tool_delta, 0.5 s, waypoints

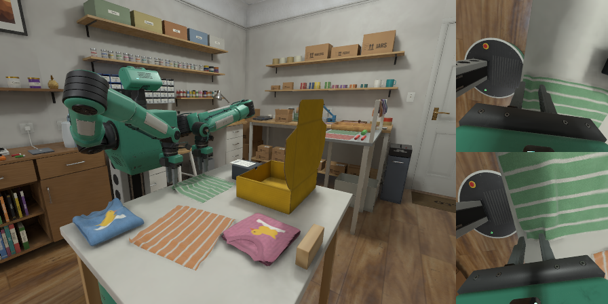R -252 363 908, 0 100 -1, 79 -1 -62, 28. L -131 361 1070, 2 100 7, 78 3 -62, 28. Base. Camera 401, 0 25 97, 100 0 0

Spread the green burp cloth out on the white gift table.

R500503493 L500503494500500500500 B500500500
